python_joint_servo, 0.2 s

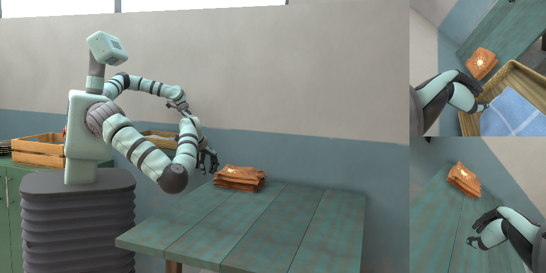R joints 39 51 -27 131 78 -109 77, 442 -168 953, 0 0 -100, 95 33 0, 19, tips 13 24 105, 18 55 105, 3 56 105. L joints 106 87 -104 97 134 -57 -8, 518 328 1028, -9 9 -99, -71 69 13, 19, tips 13 -23 105, 18 -55 105, 3 -55 105. Torso joints 248. Base. Camera -69 -1501 1324, 34 92 -16, 94 -34 3
right.servo_j([0.681, 0.883, -0.474, 2.289, 1.369, -1.898, 1.338])
right.gripper.move(0.019)
right.move_thumb(0.013, 0.024, 0.105)
right.move_index(0.018, 0.055, 0.105)
right.move_middle(0.003, 0.056, 0.105)
left.servo_j([1.844, 1.518, -1.813, 1.691, 2.347, -0.994, -0.148])
left.gripper.move(0.019)
left.move_thumb(0.013, -0.023, 0.105)
left.move_index(0.018, -0.055, 0.105)
left.move_middle(0.003, -0.055, 0.105)
torso.move(0.248)
base.move(0.000, 0.000, 0.000)

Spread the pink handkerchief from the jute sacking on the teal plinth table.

right.move_middle(0.003, 0.055, 0.105)
left.servo_j([1.908, 1.524, -1.852, 1.686, 2.381, -1.023, -0.145])
left.move_thumb(0.013, -0.023, 0.104)
left.move_index(0.018, -0.054, 0.105)
left.move_middle(0.003, -0.054, 0.105)
